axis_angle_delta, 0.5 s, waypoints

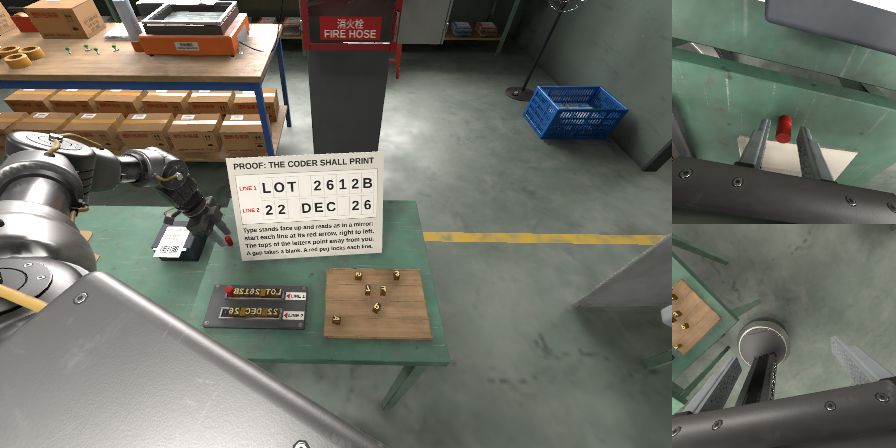R 440 -317 396, 0 0 -100, 0 -100 0, 110. L 446 594 26, 13 -28 -95, 90 44 -1, 34. Base. Head 28 50. Camera 118 36 742, 57 30 -77, 47 -88 0

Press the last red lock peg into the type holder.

right position: 0.0 0.0 0.0
left position: 0.2 -0.3 -0.9; rotation: 0.46 -0.78 0.43 0.1; gripper: 0.9
base: 0.0 0.0 0.0
head: -0.1 0.0
